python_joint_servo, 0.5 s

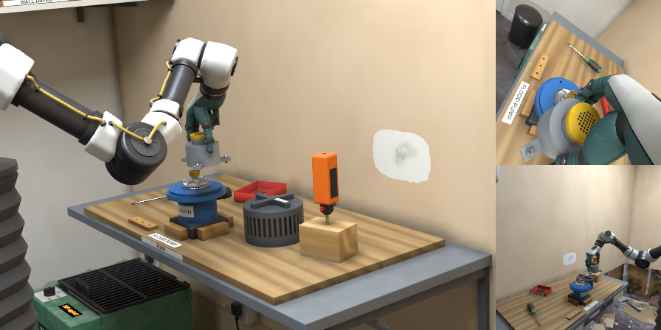R joints 29 40 99 69 -96 -35, 494 -354 256, 0 0 -100, 63 78 0, 70, tips 15 3 125, 24 89 125, 6 89 125, -10 42 56, -22 42 51. Torso joints 449. Base. Camera -1112 -1277 640, 87 44 -23, 43 -90 -7
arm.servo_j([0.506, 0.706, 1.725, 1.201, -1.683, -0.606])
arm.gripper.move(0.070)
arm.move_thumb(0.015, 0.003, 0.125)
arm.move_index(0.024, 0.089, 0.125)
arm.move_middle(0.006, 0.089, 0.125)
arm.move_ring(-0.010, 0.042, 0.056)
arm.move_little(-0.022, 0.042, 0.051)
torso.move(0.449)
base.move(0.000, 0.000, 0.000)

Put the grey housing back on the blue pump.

arm.servo_j([0.783, 0.363, 1.336, 0.933, -1.834, -0.979])
arm.gripper.move(0.056)
arm.move_thumb(0.016, 0.026, 0.123)
arm.move_index(0.023, 0.078, 0.125)
arm.move_middle(0.006, 0.076, 0.124)
arm.move_ring(-0.010, 0.042, 0.057)
arm.move_little(-0.021, 0.041, 0.052)
